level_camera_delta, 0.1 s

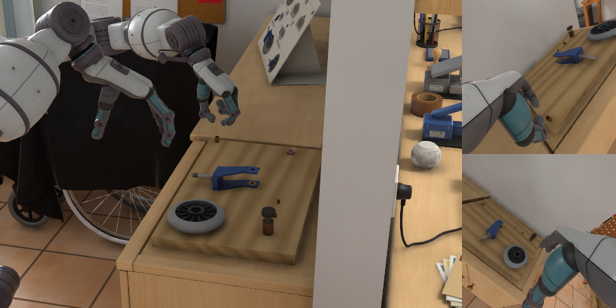R -198 656 1410, 0 100 0, 100 0 -10, 119, tips 21 -14 152, 30 130 154, 6 130 155. L -29 836 1858, 4 100 -3, -81 5 58, 10, tips 24 -36 134, 26 -79 136, 8 -54 93. Camera 916, 0 45 90, 100 0 0

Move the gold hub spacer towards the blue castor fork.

R500500500 L500500500500500500501t500503500i500501500m501500500
